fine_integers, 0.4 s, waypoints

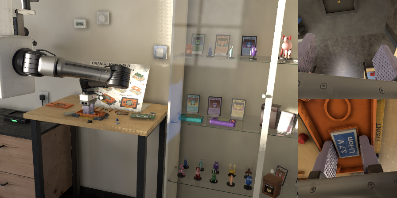R 369 -216 28, 0 0 -100, -95 -30 0, 39. L 412 443 262, 0 0 -100, 0 -100 0, 94. Base. Camera -774 -1432 527, 79 56 -25, 58 -81 3
36923,-21593,2805,25338,-18534,-24,3904,41245,44305,26200,31415,11,2,9400,0,0,0

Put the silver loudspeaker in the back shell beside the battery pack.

37365,-21523,4005,25295,-18511,-120,3505,41246,44304,26210,31416,9,3,9400,-8,10,-1
